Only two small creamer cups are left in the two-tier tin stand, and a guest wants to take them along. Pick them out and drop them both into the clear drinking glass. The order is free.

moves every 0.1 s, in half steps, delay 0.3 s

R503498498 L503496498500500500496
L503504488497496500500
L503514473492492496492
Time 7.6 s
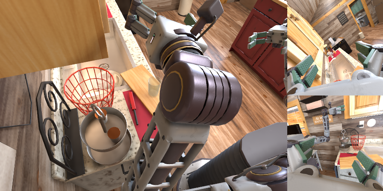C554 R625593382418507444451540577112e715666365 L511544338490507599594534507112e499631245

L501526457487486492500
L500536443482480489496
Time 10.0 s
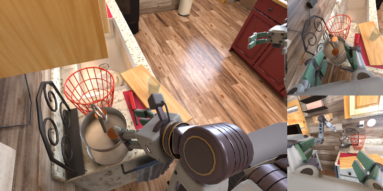C554 R625593382418507444451540577112e715666365 L496596297448570549571505570062e512639216

L467544522497484490500e500478487
L473534520
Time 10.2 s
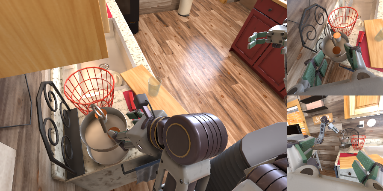C554 R625593382418507444451540577112e715665365 L490604299449577538562502579062e512639215

L485520513
hold
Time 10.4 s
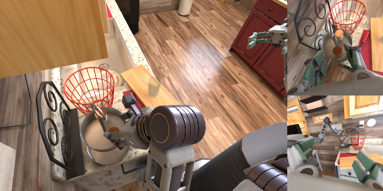C554 R625593382418507444451540577112e715666365 L486610302450580532555500584062e512636212

hold
hold
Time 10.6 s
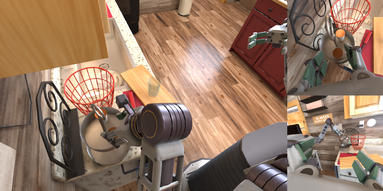C554 R625593382418507444451540577112e715666365 L483614304451581532554500584062e513635211

L502496499
hold
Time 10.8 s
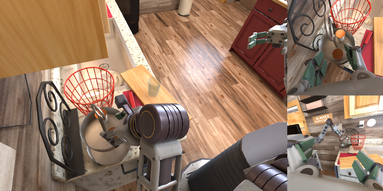C554 R625593382418507444451540577112e715666365 L483615304451581532554500584062e513635211

L503496498
L503492498
hold
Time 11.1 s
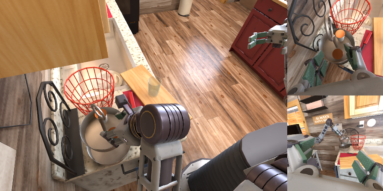C554 R625593382418507444451540577112e715666365 L483615304451581532554500584062e513635211

hold
hold
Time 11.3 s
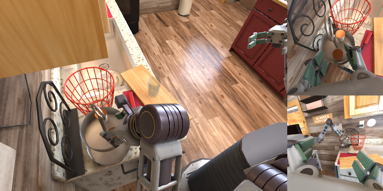C554 R625593382418507444451540577112e715666365 L482615304451581532554500584062e513635211

L498510504500502500500
L491526512
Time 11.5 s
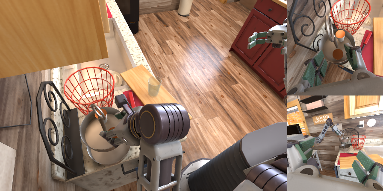C554 R625593382418507444451540577112e715666365 L482614304451581532554500584062e513635211

L485540516500502500500
L482546516
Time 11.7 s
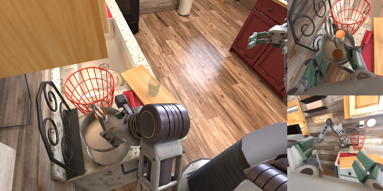C554 R625593382418507444451540577112e715666365 L482614304451581532554500584062e513635211

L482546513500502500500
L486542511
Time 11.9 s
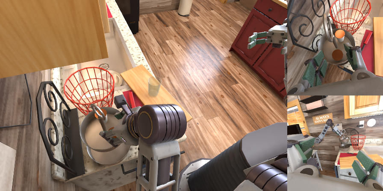C554 R625593382418507444451540577112e715666365 L481617305451581533555500584062e514636211

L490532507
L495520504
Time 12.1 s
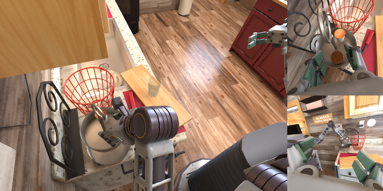C554 R625593382418507444451540577112e715666365 L479622307451581533555500583062e515637209

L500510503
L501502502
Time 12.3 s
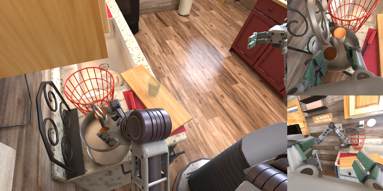C554 R625593382418507444451540577112e715666365 L477627309452581533556500583062e516638208

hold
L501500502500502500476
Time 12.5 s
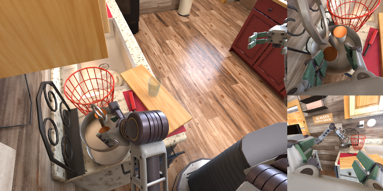C554 R625593382418507444451540577112e715666365 L476630309452581533556500583062e517639208

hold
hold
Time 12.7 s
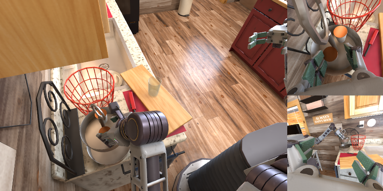C554 R625593382418507444451540577112e715666365 L476630309451581533556500583062e517639208

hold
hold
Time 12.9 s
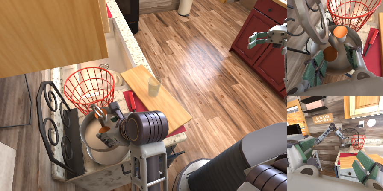C554 R625593382418507444451540577112e715666365 L476630309451581533556501583062e517639208

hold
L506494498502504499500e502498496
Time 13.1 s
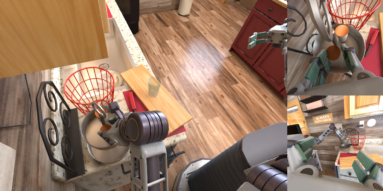C554 R625593382418507444451540577112e715665365 L476629309451581533556501583038e517639208

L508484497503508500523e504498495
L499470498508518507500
